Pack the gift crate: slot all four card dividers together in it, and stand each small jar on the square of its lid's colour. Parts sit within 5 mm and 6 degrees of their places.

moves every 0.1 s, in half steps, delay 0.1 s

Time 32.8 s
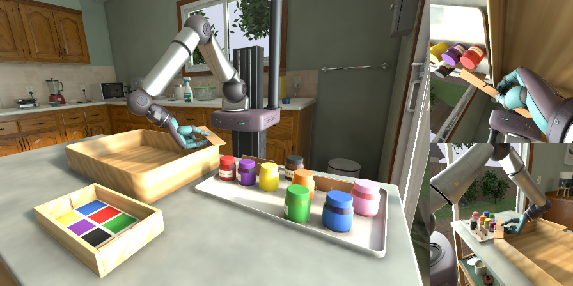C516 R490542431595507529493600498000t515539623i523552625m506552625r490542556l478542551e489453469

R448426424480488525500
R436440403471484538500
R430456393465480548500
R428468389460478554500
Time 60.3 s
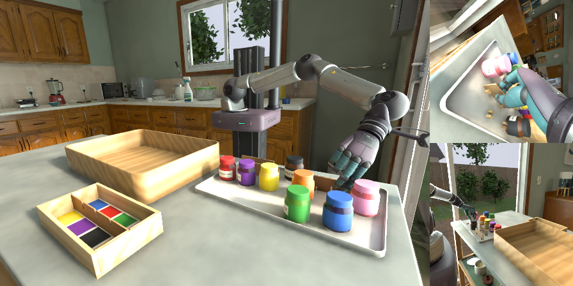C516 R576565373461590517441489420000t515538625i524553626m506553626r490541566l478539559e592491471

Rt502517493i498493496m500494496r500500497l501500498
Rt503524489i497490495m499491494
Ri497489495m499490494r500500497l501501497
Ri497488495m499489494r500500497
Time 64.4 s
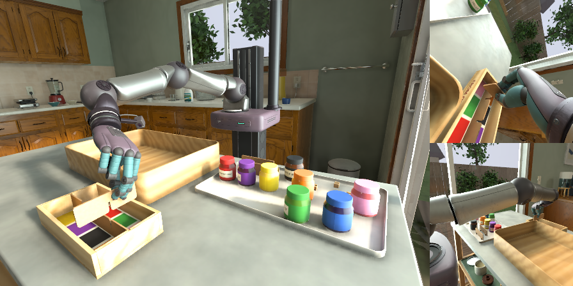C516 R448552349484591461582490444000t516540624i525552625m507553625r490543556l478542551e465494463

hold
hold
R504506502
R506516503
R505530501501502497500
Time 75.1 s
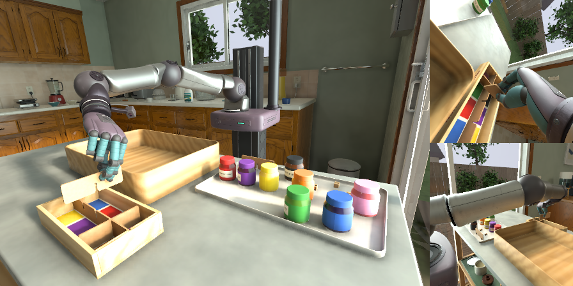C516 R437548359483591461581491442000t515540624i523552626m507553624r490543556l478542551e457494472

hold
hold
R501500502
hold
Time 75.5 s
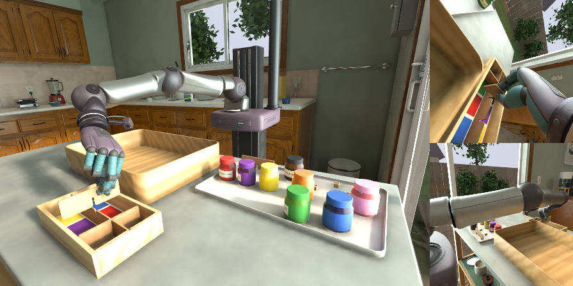C516 R436552359482591461581491443000t515540624i523552626m507553624r490543556l478542551e457496472

hold
R504506502
R505516504502500499500
R504530502504500495500
R500540500508500490500
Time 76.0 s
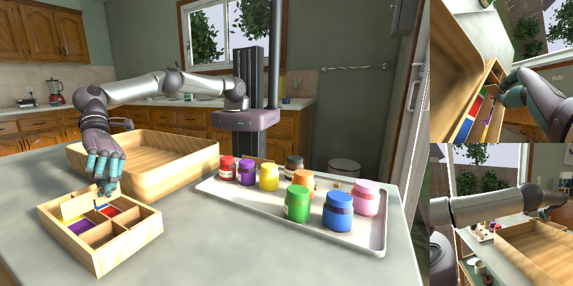C516 R437555359483591462581491442000t515540624i523552626m507553624r490543556l478542551e457497471

R499548498508502490500
R500552500505502493500
R501548502501502497500
R500538504497500502500
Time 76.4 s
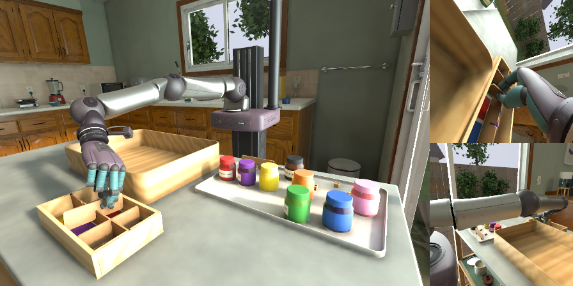C516 R437561358486593465581490442000t514540624i523552626m507553624r490543556l478542551e460503467

R502526503
R502510503497500502500
R502506503
hold
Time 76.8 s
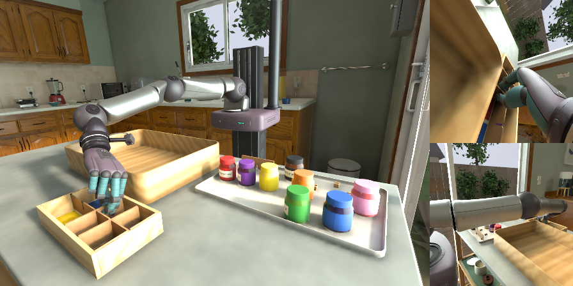C516 R437565358485592463580489442000t514540624i523552626m507553624r490543556l478542551e459504469

hold
hold
Re505498497
Re511488487
Re516480484
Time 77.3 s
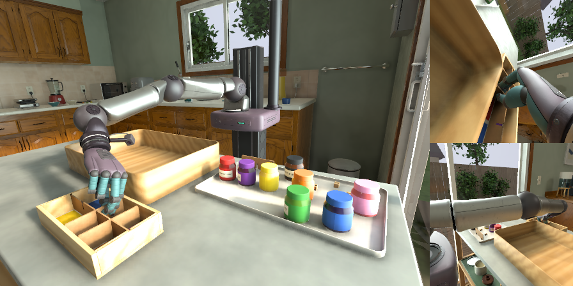C516 R436565358485592463580489442000t514541624i523552626m507553624r490543556l478542551e458504469

Rt504522491e518480483
Re519480482
Re521482481
Re522484478
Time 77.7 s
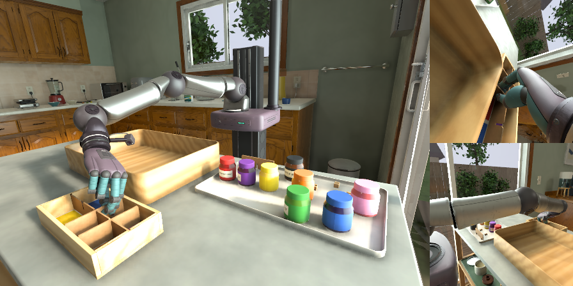C516 R437565358485592463580489442000t514540624i523552626m507553624r490543556l478542551e462499466

Re524486477
Re525488476
Re524492477
Re527494475
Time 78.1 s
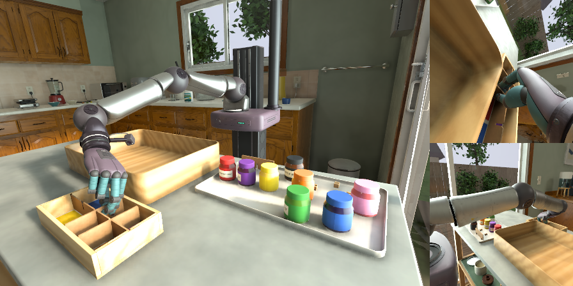C516 R437565358485592463580489442000t514540624i523552626m507553624r490543556l478542551e465496463

Re527496475
Re529498474
Re528502472
R502504503t502512496i499494498m499495498
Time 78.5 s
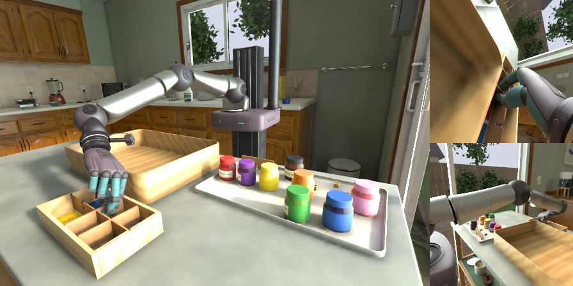C516 R437565358485592463581489442000t514540624i523552626m507553624r490543556l478542551e470494459

R502500503t501500500i500499500m500499500
R502498503t500498500i500502500m500502500
Rt500496500i500505500m500504500
R502488503t500494500i500508500m500508500r500499502l500499501
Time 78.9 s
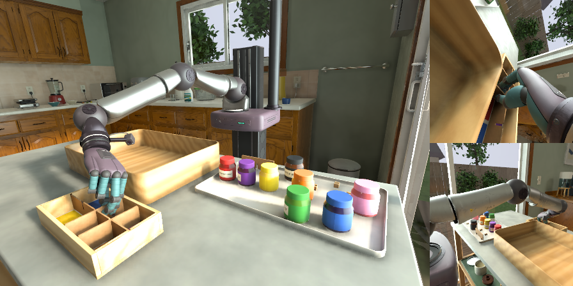C516 R437565358485592463581490442002t514537624i523554626m507555625r490543556l478542551e471494458

R501470502t501493500i500509499r500497503l501497503
R506440506500502500500t501496500i500505499r500499505l500499504
R516412512500504500500m500501500r500499504l501498505e522422510
R534400522500510500500r500501505l501499506
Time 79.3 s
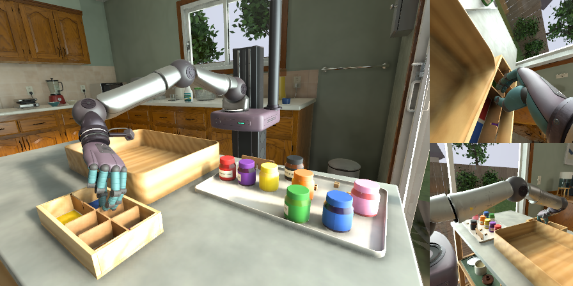C516 R437558359485592464580490441015t515532624i523562625m507562625r490541560l478540554e472488459

R558408536501518502500r500499505
R577424548501528502500r500499504l500500503
R599444558501538502500
R613462566501548502500r500500501
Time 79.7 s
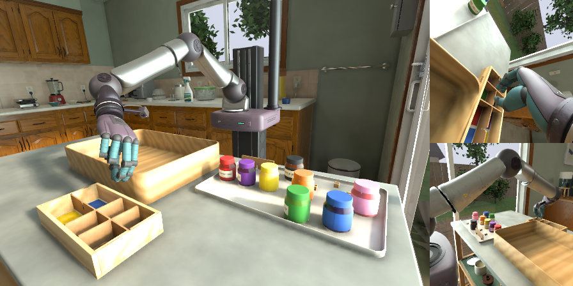C516 R446545364481592465573490433015t515532624i523562625m507561625r490540565l479539559e479469463

R624478573502558503500
R629490578502562503500e606386563
R631498578503564505500e606406559
R628502580505564504500
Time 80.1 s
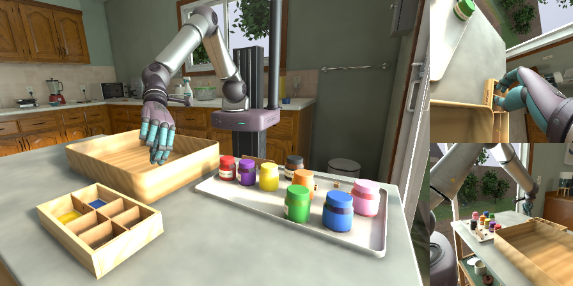C516 R468541376468591475545491411015t515532624i524562625m507561625r490540566l478539559e498442476

R624502578505564504500
R618500575502560503500
R616500571500560504500e610466530
R617502573500562504500
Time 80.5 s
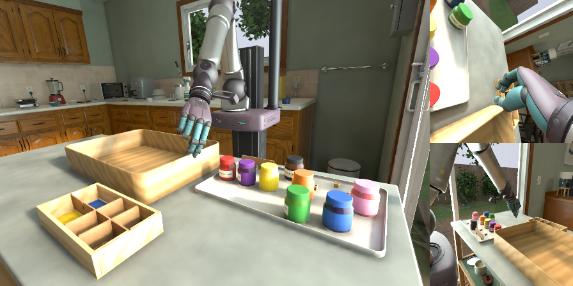C516 R488541388460591488512493401015t515532624i524562625m507561625r490540566l478539559e515433483

R622504577503564505500
R625504580505566504500
R629502578505566504500
R628506576505566504500
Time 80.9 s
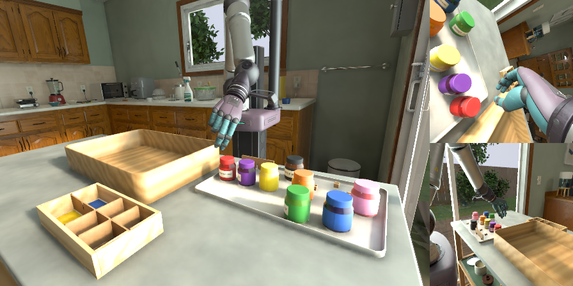C516 R507541400457590504476493403015t515532624i524562625m507561625r490540566l478539559e527431487

R627512574503562505500
R625522575502556503500
R618540570502544503500
R604560562503532501500e564536455
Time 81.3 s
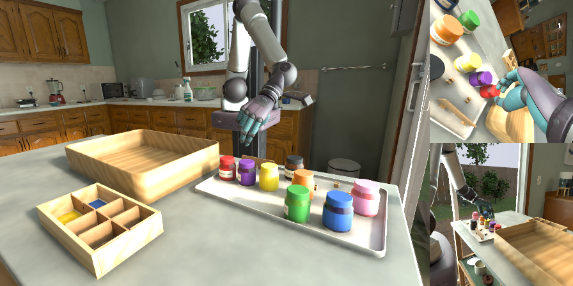C516 R528544413459589519447493415015t515532624i524562625m507561625r490540566l478539559e536433483

R576570543503520501500
R546568527
R521550513
hold
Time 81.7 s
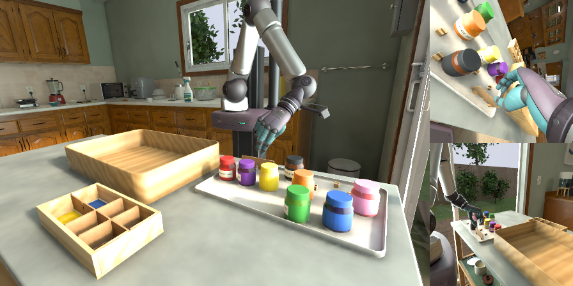C516 R537554418460589523440494420015t515532624i524562625m507561625r490540566l478539559e543438477

R502512503
hold
hold
hold
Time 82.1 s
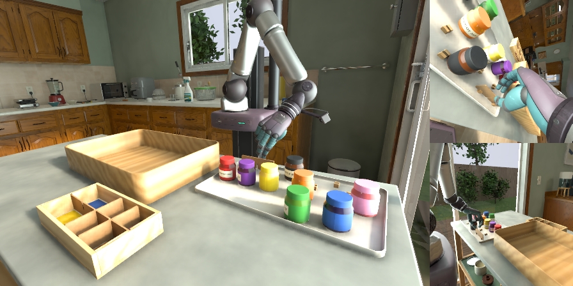C516 R538557419460589523440494420015t515532624i524562625m507561625r490540566l478539559e545440475

hold
hold
R498498501
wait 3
R498516501
R498532501498500501500
R499542503
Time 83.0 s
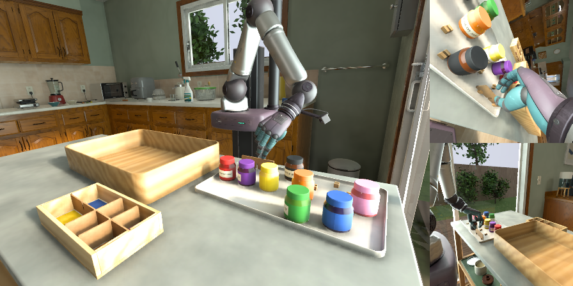C516 R538558419461589523440494420015t515532624i524562625m507561625r490540566l478539559e545440475

R499540503t500504500i500497500m500496500
R499526503
R499514503t500504500i500497500m500496500
Rt500504500i500496500m500496500
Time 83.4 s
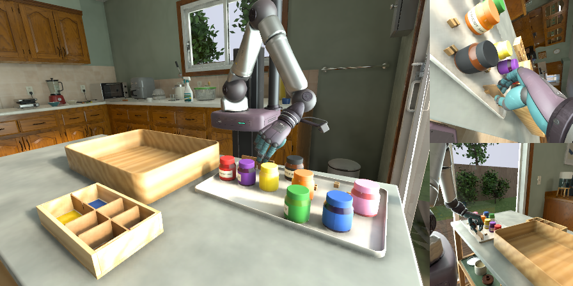C516 R538564418460589523440493420008t515535624i524559625m507558625r490540566l478539559e547444471

Rm500496500
Rt500504500i500496500m500496500
Rt500504500i500496500m500495500
Rt500499500i500496500m499500500
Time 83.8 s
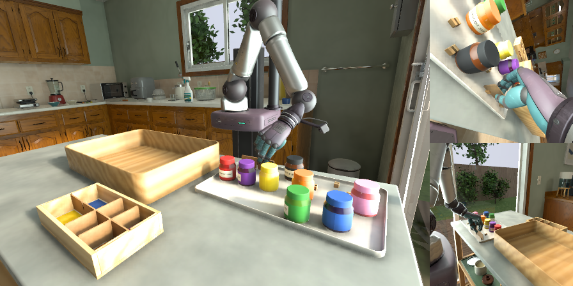C516 R538564418460589523440493420002t515538624i524555625m507554625r490540566l478539559e547444471

Ri500496500m500501500
Rt500506498i499499499m499497498
Rt501518494i498495498m500492497r500500498l501500498
Rt503526489i498491495m499488494r500500497
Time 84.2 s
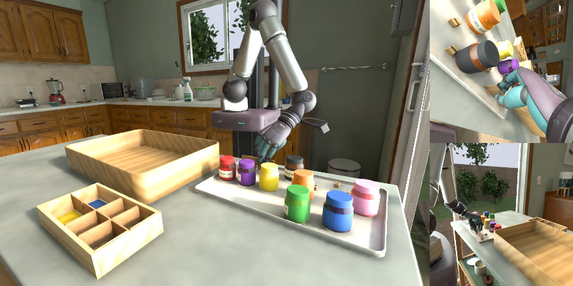C516 R538564418460589523440493420000t515539624i523554625m506553625r490540565l478539559e547444471

Rt503525489i498489495m499488494l501501497
Rm498487493r500500497
Rr500500497l501501498
Rl500500498
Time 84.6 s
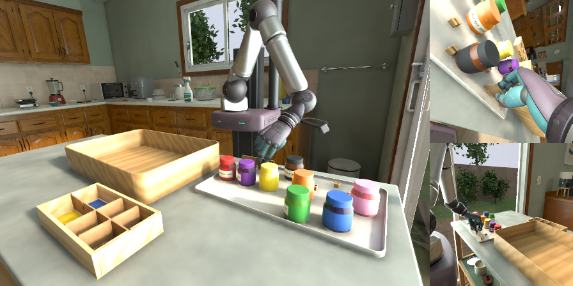C516 R538564419460589523440493420000t515540624i524553625m502552625r490540562l479540556e547444471

R498496501r500500497l500500498
R498482501
R497462502r500501497l500501498
R490430499500498500500
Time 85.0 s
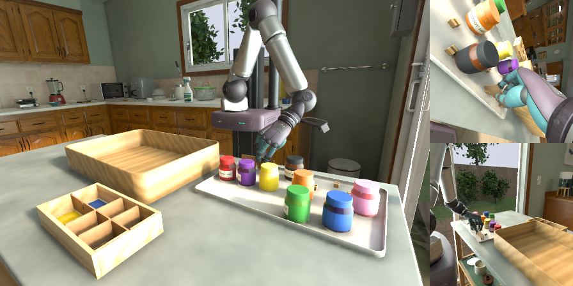C516 R538562418460589523440494420000t514540624i524553625m501552625r490540559l479540554e546443472

R480404493500494500500
R459390485500486500500t502524489i497489495r500501498l500501498
R435392476500476500500
R407408464500462500500e443450577
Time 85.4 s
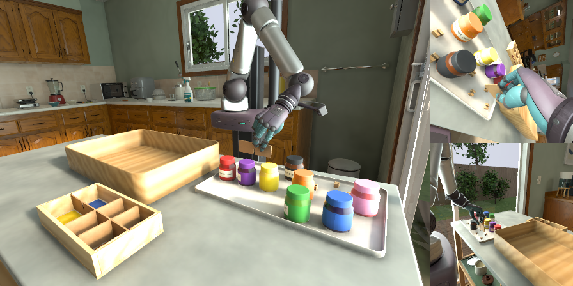C516 R532546416459589520445494416000t515540624i523553625m501551624r490542556l478542551e538434482

R388430454500452500500m504488493r499501499
R376454450500444500500
R369472447498442501500
R366486449498440501500
